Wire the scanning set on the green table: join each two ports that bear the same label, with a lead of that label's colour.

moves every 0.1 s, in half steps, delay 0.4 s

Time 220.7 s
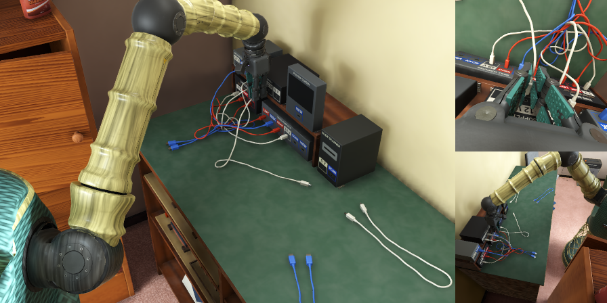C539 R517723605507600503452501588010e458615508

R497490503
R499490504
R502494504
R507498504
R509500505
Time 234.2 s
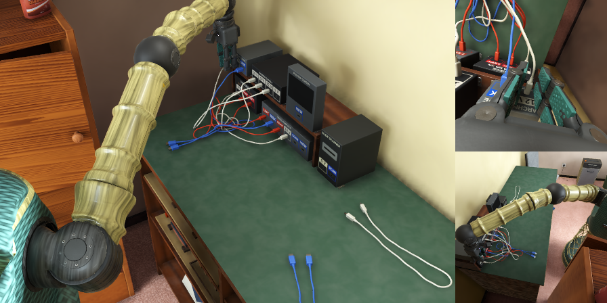C539 R492719653506600503452500587022e448651538

R440502447500430500524
R457514449500428500500
R471522450500426500508
R480526452500426500500
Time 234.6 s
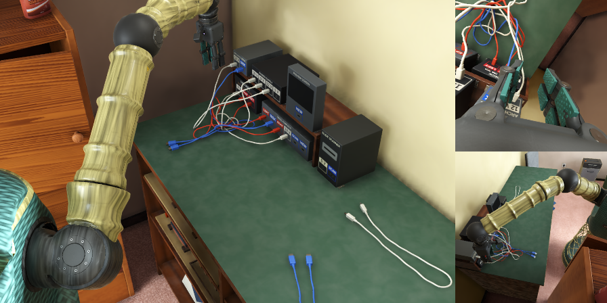C539 R479714645506600506429500570047e441635531

R486526454500426500500
R489526457500426500500
R488526459502426501500
R488526459502426501500
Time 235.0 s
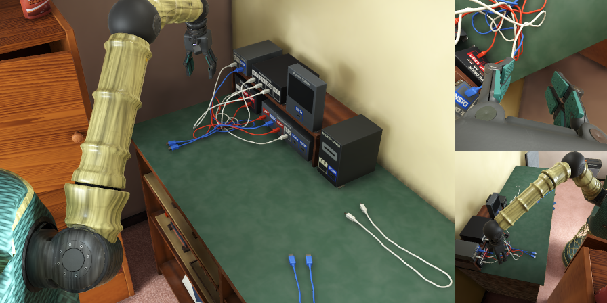C539 R471718634503600509402501521067e443621519

R488526459500426500500
R485526456500426500500
R483526455502426501500
R481526453500426503500
